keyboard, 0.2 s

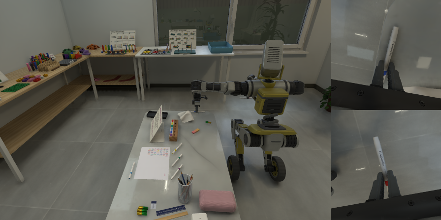R 816 867 1774, 0 100 0, 5 0 100, 10. L 268 906 1591, 0 100 0, -9 0 -100, 10. Base. Camera 919, -2 49 87, 100 4 0

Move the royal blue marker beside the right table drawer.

R> x10 L> d1 r10 w1 x10
